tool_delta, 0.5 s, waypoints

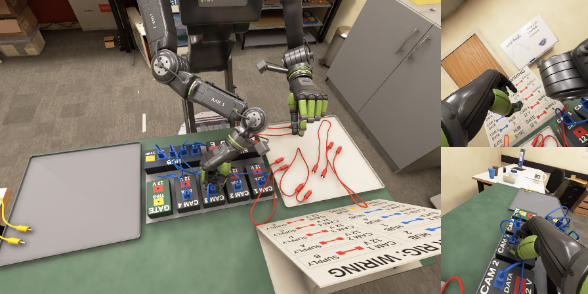R 8 557 238, -2 88 -48, -98 -11 -17, 1, tips 18 37 124, 16 62 126, 7 45 63, -10 43 57, -22 41 52. L 215 396 328, -1 68 -73, 3 73 68, 12, tips 15 -27 124, 15 -66 125, 6 -43 74, -10 -41 66, -21 -39 59. Base. Camera 625, 4 82 56, 100 -5 0

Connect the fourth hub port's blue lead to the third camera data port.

R487503477500500500514t496489500i499505499m500498509r500498509l501498507 L500500500500500500501t500500500i500500500m500500500r500500499l501501499 B500500500
